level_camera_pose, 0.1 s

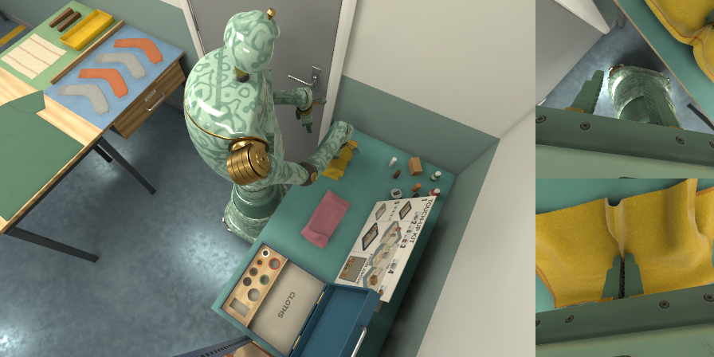R 252 1269 728, 0 100 1, -45 1 -89, 3. L 129 1190 856, 20 98 1, 2 0 -100, 54. Base. Camera 1288, -5 90 44, 100 6 0
R563817432500600501455501411003 L532797464520598501502500400054 B500500500

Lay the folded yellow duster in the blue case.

R563814432500600501455501411005
